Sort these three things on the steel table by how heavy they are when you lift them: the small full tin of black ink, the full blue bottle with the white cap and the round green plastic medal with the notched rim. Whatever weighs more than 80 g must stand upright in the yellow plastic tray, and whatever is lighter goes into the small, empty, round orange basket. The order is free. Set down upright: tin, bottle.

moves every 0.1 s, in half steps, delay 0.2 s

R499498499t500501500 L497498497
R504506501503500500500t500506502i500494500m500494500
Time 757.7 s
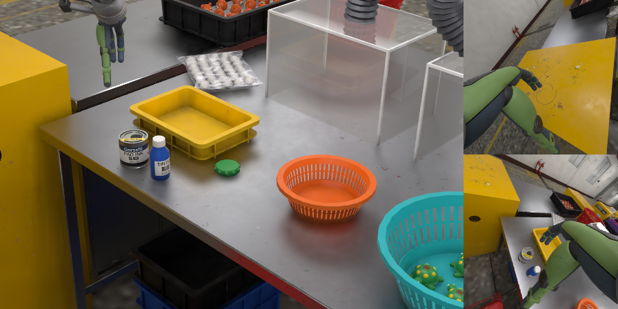C529 R436665642500600500502500600118t515472641i523610644m506610644e381565556 L293672698500600500498500400118t515527641i523390644m506390644e237572606

R514518508506500500500t500511502i500488500m500488500
R530540518513498498500t500511504i500488500m500488500
R544560529520496500500t500512501i500488500m500488500
R555580535523496500500t500510500i500488500m500488500
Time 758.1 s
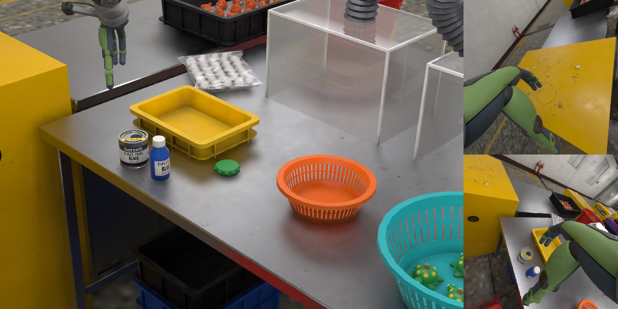C529 R439668643500600503501497600102t515482644i523599644m506600644e384566558 L292672698500600500498500400118t515527641i523390644m506390644e237572606

R561590538525496500500t500506498i500489500m500488500
R562598536528496500500t500505499i500495500m500495500 L499498499
R561600535530496498500t500503502m500501500
R553602532530496498500t500502501i500497500m500499500
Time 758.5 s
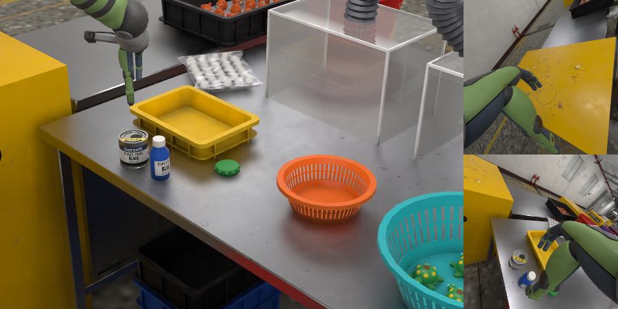C529 R448681650499599515499485599081t515491644i523587644m506587644e392571566 L293672698500600500498500400118t515527641i523390644m506390644e237572606

R544602527527498498500t500499497i500498500
R533590518524498498500t500499498i500499500
R518572510518498498500
R509544503513498498500t500502500
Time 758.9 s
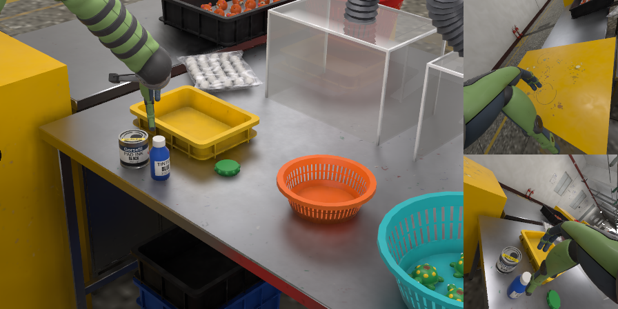C529 R457701657498595532497468595080t515490644i523585644m506586644e411587577 L293672698500600500498500400118t515527641i523390644m506390644e237572606

R500520500t500503500
R499506499
hold
Ri500499500m500499500
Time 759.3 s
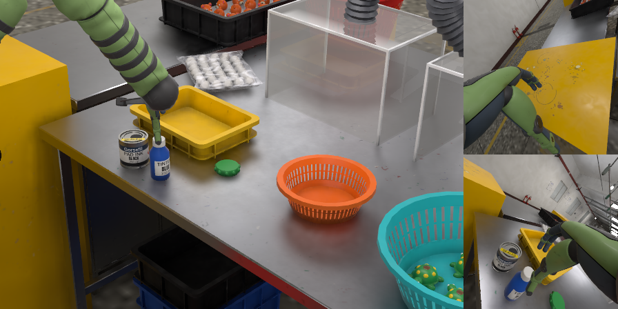C529 R459707658498593538496462593077t515493644i523585644m506586644e415592579 L293672698500600500498500400118t515527641i523390644m506390644e237572606

Rt500507502i500495500m500497500
Rt500502500i500501500m500499500
Rt500501500i500501500m500501500
R497494497
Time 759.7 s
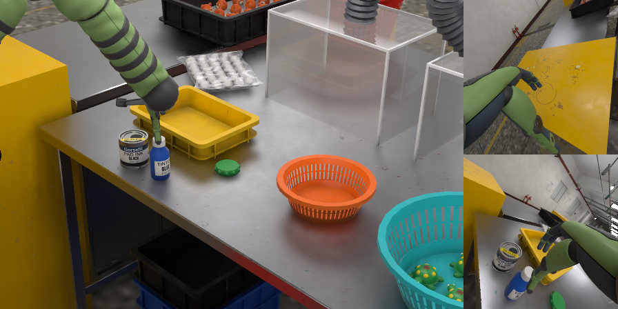C529 R459707658498593538496462593072t515497644i523584644m506584644e415592579 L293672698500600500498500400118t515527641i523390644m506390644e237572606

R496494496m500501500
R496494496
hold
hold
hold
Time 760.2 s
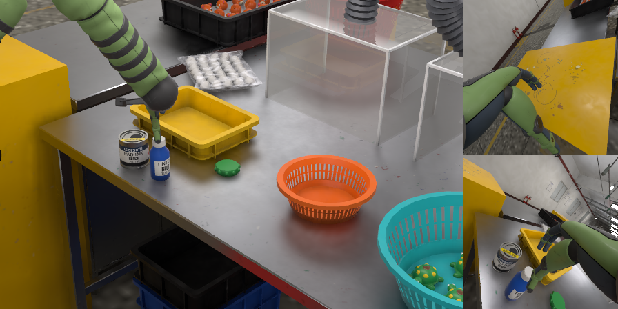C529 R458707658498593537496462593073t515497644i523585644m506586644e415592579 L293672698500600500498500400118t515527641i523390644m506390644e237572606

R499514499
R500536500t500503501i500497500m500497500
R501566501t500505501i500495500m500495500
R501588501i500495500m500495500
R499596499t500504501i500496500m500495500
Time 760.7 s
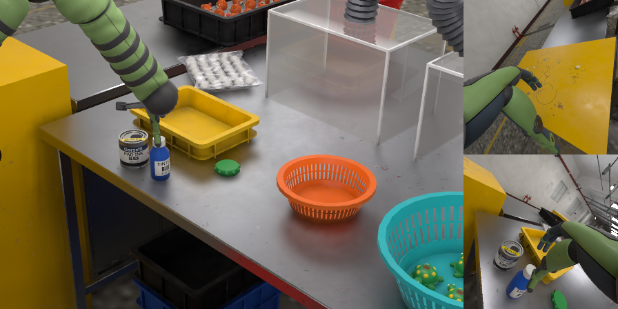C529 R459712658498593537496463593069t515499645i523582644m506583644e418595580 L293672698500600500498500400118t515527641i523390644m506390644e237572606

R499592499500502500500t500503501i500497500m500498500
R499574496t500501500i500499500m500498500
R499552496t500503500i500497499
R499528499t500505500i500496499m500498499
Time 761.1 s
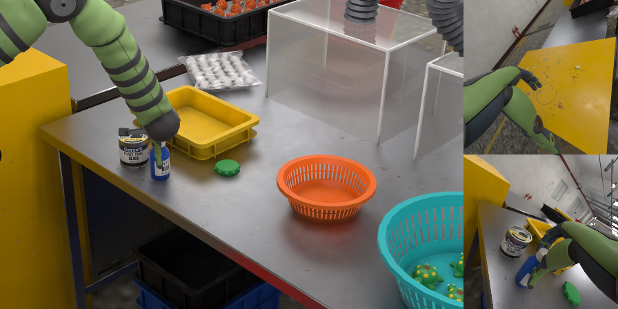C529 R459728658498593537497463593061t515503646i523578644m506579644e424606584 L293672698500600500498500400118t515527641i523390644m506390644e237572606

Rt499500500i500501500m500500499
Rm500501500
Rt499500500i500498501m500498501
Rt500499500i500491501m500492501
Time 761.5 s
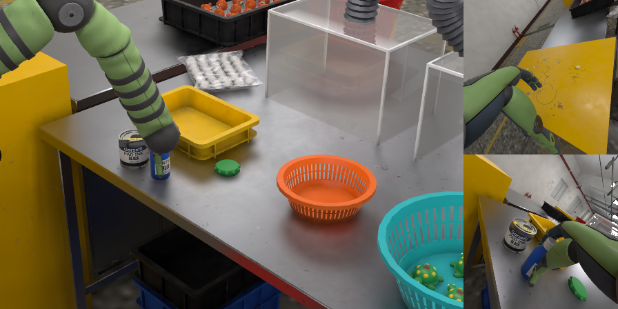C529 R459732658498593537497463593059t515504646i523578644m506578643e426609585 L293672698500600500498500400118t515527641i523390644m506390644e237572606

Ri500488500m500488500
Ri500493500m500488500
Rt500506501i500499499m500501499
Rt500514502i499498498m500503499
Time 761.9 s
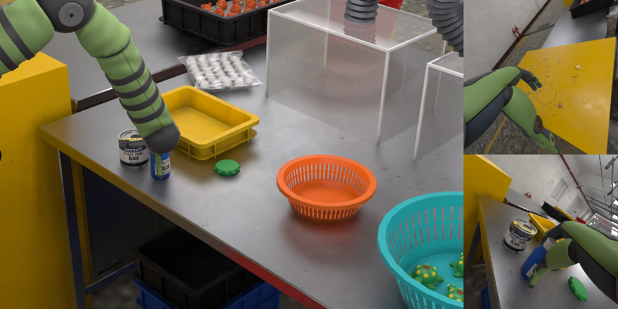C529 R459732658498593537497463593050t515503646i523568644m506568644e426609585 L293672698500600500498500400118t515527641i523390644m506390644e237572606

Rt501520502i499494497m500501498
Ri499490497m500496498
R499494499t501513501i499487497m500492498
R499482499i499486497m500491498
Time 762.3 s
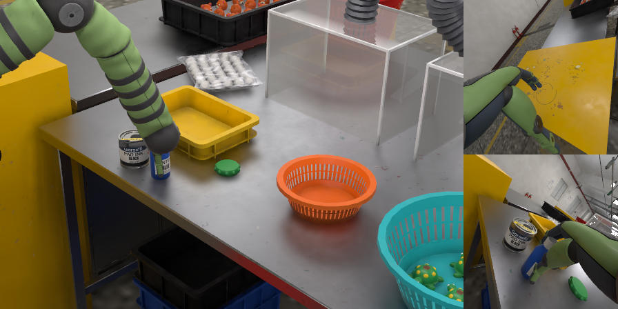C529 R459732658498593537497463593045t515511647i523570643m506572643e426609585 L293672698500600500498500400118t515527641i523390644m506390644e237572606

R497466497m500492498
R497444497t500513501
R499426499
R499426499
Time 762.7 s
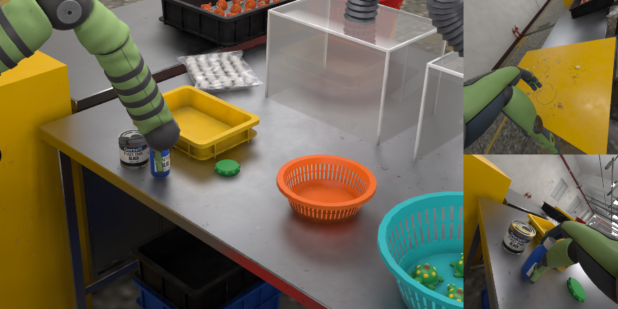C529 R459729658498593537497463593043t515511647i523569644m506570644e425607584 L293672698500600500498500400118t515527641i523390644m506390644e237572606

R499436499
R499460499
R499478499
hold
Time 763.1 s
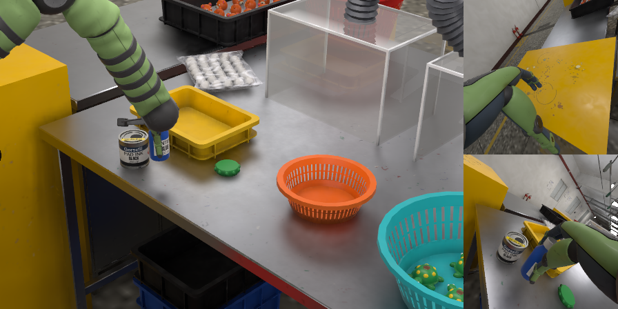C529 R459717658499593537497463593043t515511647i523569644m506570644e420598582 L293672698500600500498500400118t515527641i523390644m506390644e237572606

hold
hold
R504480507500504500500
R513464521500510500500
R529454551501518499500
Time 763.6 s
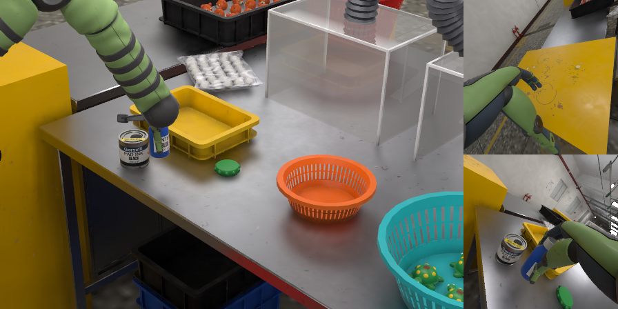C529 R459716658499593537497463593043t515511647i523569644m506570644e419598581 L293672698500600500498500400118t515527641i523390644m506390644e237572606

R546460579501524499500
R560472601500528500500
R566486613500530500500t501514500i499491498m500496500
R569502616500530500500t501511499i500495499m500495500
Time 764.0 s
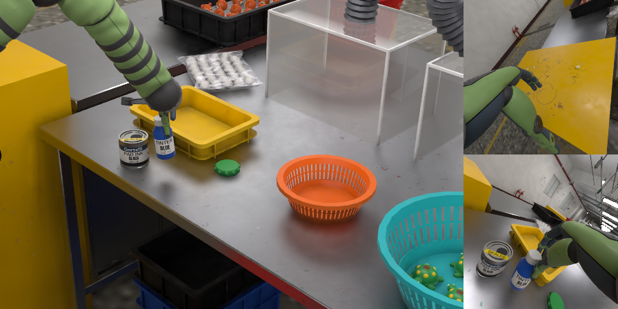C529 R465710668503593537507462592026t515521648i522559641m506564642e417596583 L293672698500600500498500400118t515527641i523390644m506390644e237572606

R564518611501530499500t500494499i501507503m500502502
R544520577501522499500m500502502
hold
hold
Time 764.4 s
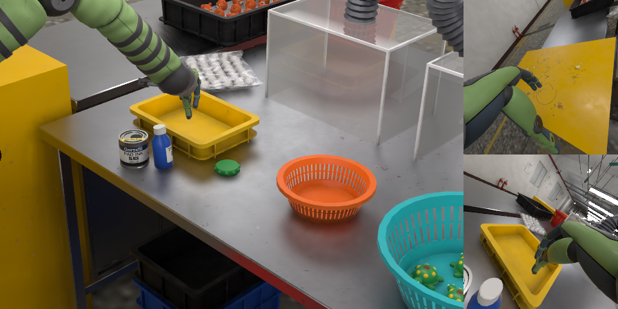C529 R478712689509593536524463590024t515523647i523561643m506563643e420606595 L293672699500600500498500400118t515527641i523390644m506390644e237572606

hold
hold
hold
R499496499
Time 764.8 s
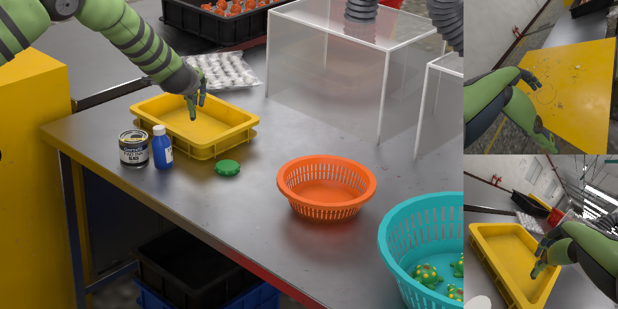C529 R479713690510593536526462589029t515519647i523563644m506564644e420607596 L293672698500600500498500400118t515527641i523390644m506390644e237572606

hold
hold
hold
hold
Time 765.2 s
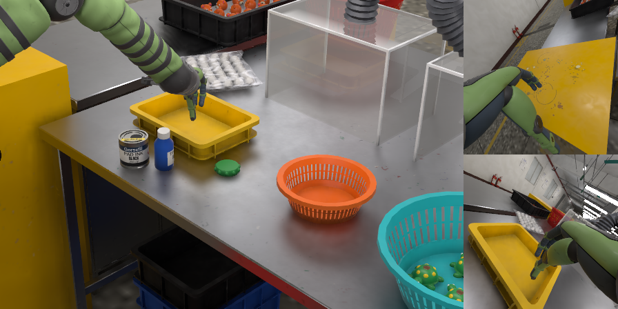C529 R479713690510593536526462589029t515519647i523563644m506564644e420607596 L293672698500600500498500400118t515527641i523390644m506390644e237572606

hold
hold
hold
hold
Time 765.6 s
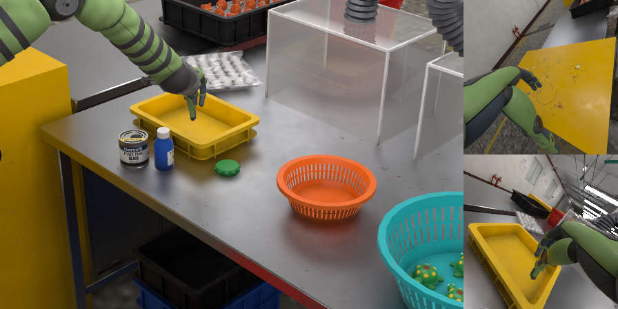C529 R479712690510593536526462589029t515519647i523563644m506564644e420607596 L293672698500600500498500400118t515527641i523390644m506390644e237572606

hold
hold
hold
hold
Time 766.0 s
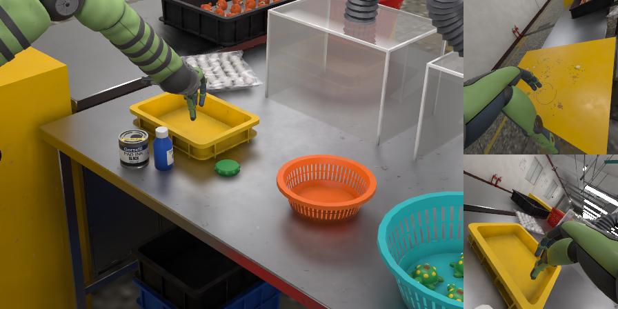C529 R479712690510593536526462589029t515519647i523563644m506564644e420607596 L293672698500600500498500400118t515527641i523390644m506390644e237572606

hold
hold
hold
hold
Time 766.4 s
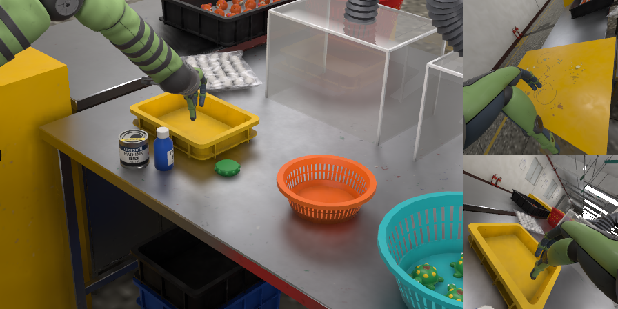C529 R479712690510593536526462589029t515519647i523563644m506564644e420607596 L293672698500600500498500400118t515527641i523390644m506390644e237572606

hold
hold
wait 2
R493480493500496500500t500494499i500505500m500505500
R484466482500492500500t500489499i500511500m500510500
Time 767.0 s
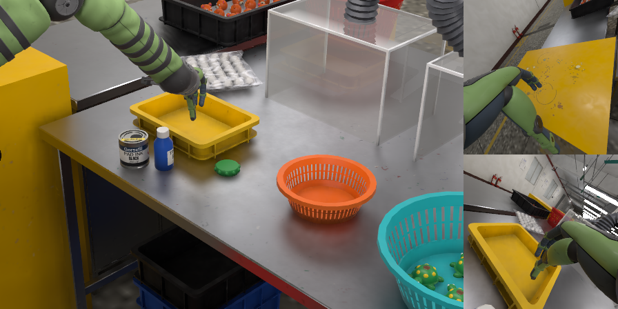C529 R479712690510593536526462589029t515519647i523563644m506564644e420607596 L293672698500600500498500400118t515527641i523390644m506390644e237572606

R463462458500486500500t500484498i500515500m500515500
R440474430500482500500t500482498i500517500m500517500
R424486414500480500500i500512500
R420492410500480500500
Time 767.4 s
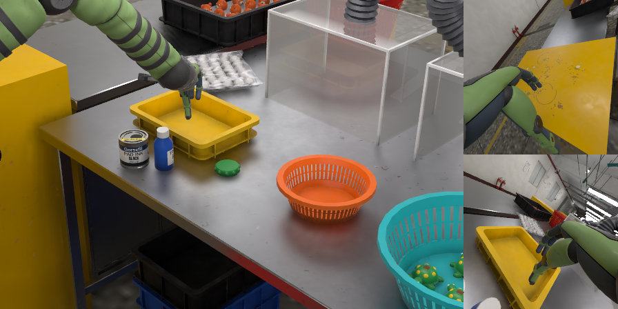C529 R474708684508593537519462591060t515504645i523579644m506579644e418601591 L293672698500600500498500400118t515527641i523390644m506390644e237572606

R432496424500482500500
R447498442500486500500
R469498466
hold
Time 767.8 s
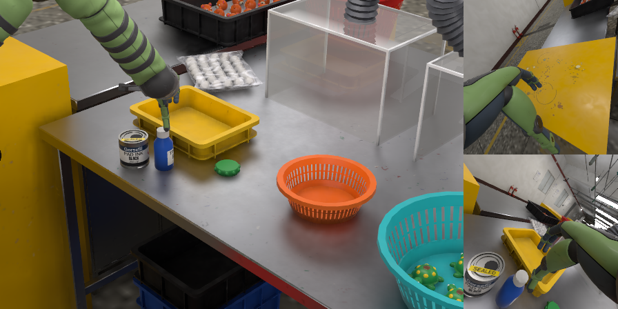C529 R462707671505593538509462592073t515497644i523585644m506585644e415594584 L293672698500600500498500400118t515527641i523390644m506390644e237572606

R494498494499498501500
hold
hold
hold
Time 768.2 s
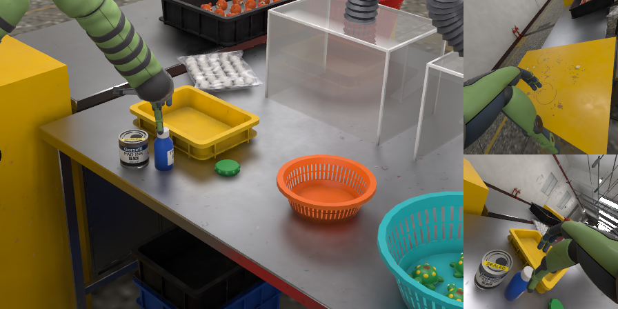C529 R460707669503593537508463592073t515497644i523585644m506585644e414593583 L293672698500600500498500400118t515527641i523390644m506390644e237572606

R499514499
R499534499t500502500i500497500m500497500
R500564497t500504501i500495500m500495500
R500586497t500505501i500495500m500495500
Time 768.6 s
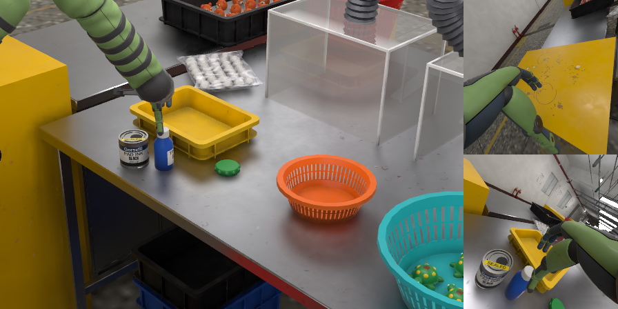C529 R460710669503593537508463592073t515497644i523585644m506585644e415594584 L293672698500600500498500400118t515527641i523390644m506390644e237572606

R499596496t500505501i500496500m500496500
R497590497m500499500
R497570497t500501500m500499500
R499550499t500503501i500497500m500498500
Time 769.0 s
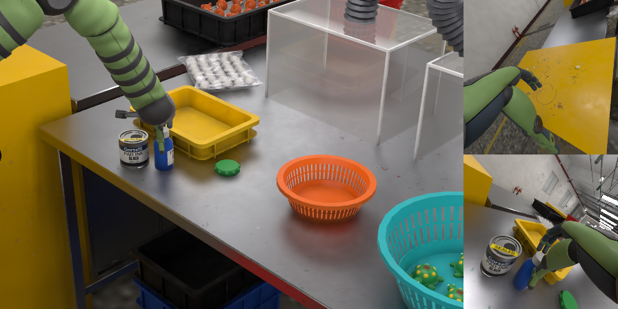C529 R460725669503593537508463593062t515502646i523579644m506579644e421604589 L293672698500600500498500400118t515527641i523390644m506390644e237572606

R499526499t500508501i500494499m500496499
Rt500500499i500500501m500499500
R499500499t500498499i500502500m500501500
Rt500501500i500501501m500498501
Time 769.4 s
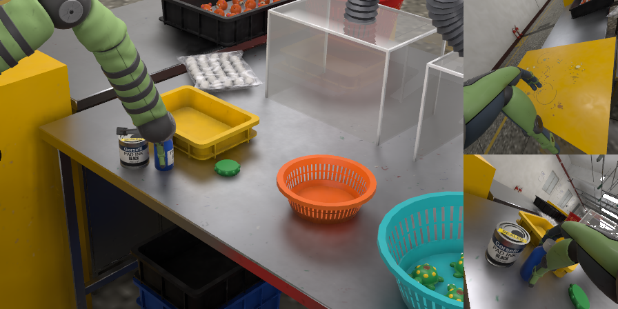C529 R460732669503593537508463592054t515507646i523575643m506577643e424609590 L293672698500600500498500400118t515527641i523390644m506390644e237572606

Rt500508501i500499500m500491500
Rt500512501i500499500m500488500
Rt500501500i500498499m500500499
Rt500502501i500494499m500502500
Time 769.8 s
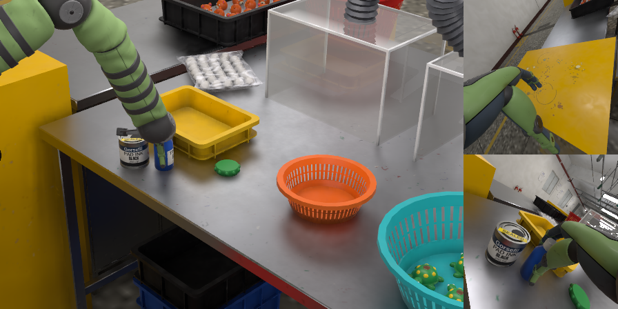C529 R460732669503593537508463592050t515510646i523577644m506572644e424609591 L293672698500600500498500400118t515527641i523390644m506390644e237572606

Rt500508501i499490498m500500498
R497494497t501516502i499489498m500496499
R497484497
R499468499t501515501i499487498m500496500
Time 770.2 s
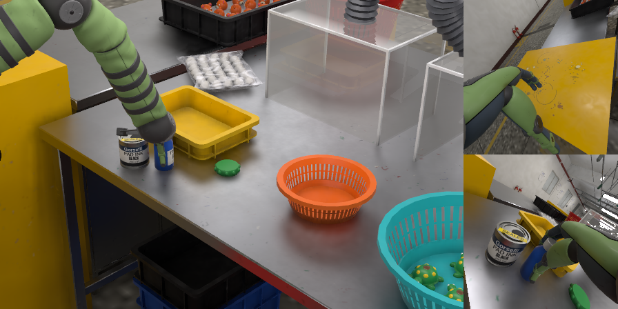C529 R460732669503593537508463592044t515513647i523574644m506571643e424609591 L293672698500600500498500400118t515527641i523390644m506390644e237572606

R499444499i499486497m500496499
R499426499
R497424497
R497436500
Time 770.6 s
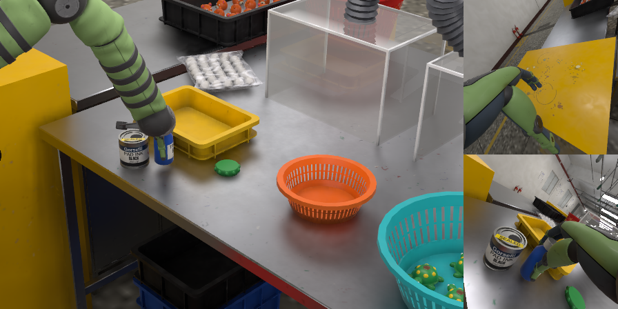C529 R460725669503593537508463592040t515516648i524574644m506568643e421604589 L293672698500600500498500400118t515527641i523390644m506390644e237572606

R497460497
R499478499
hold
hold
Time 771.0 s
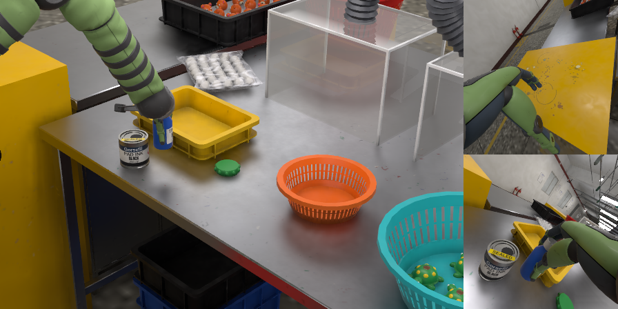C529 R460717669503593537508463593040t515516648i524574644m506568643e418599587 L293672698500600500498500400118t515527641i523390644m506390644e237572606

hold
R501480504
R510466513
R530456535501502501500
R550460558
